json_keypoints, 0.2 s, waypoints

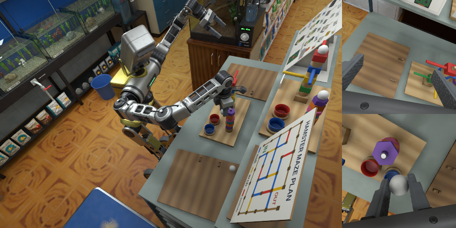R 539 -93 211, 2 2 -100, 55 -83 0, 29. L 434 319 408, 77 1 -64, 1 -100 0, 110. Base. Camera 647 -769 1010, -34 57 -75, 92 35 -16
{"right": {"points": [535.8, -94.8, 331.2, 525.4, -72.3, 211.3, 552.2, -113.0, 211.2]}, "left": {"points": [341.8, 318.1, 484.4, 434.5, 253.8, 407.7, 433.4, 383.7, 407.4]}, "base": [0.0, 0.0, 0.000]}

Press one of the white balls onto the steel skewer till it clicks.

{"right": {"points": [549.9, -73.5, 344.1, 541.2, -52.5, 224.1, 567.3, -90.6, 224.4]}, "left": {"points": [341.8, 318.5, 484.4, 434.4, 254.0, 407.7, 433.4, 383.9, 407.3]}}
